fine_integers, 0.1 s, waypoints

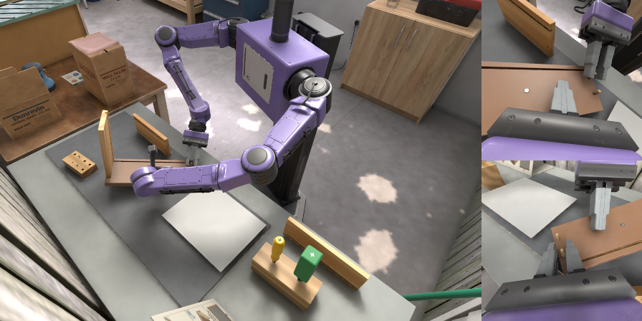R 431 64 810, 50 69 -52, 86 -48 19, 20. L 521 68 822, -45 -63 -63, -81 58 -1, 0. Base. Camera 644 773 1624, -35 -58 -74, -88 48 4
43079,6432,80975,-20646,-13625,-12993,2036,52133,6775,82239,10526,-20566,5061,0,0,0,0

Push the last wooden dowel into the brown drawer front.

43079,6432,81775,-20676,-13545,-12901,2037,52138,6918,81635,10534,-20674,4849,0,1,0,3
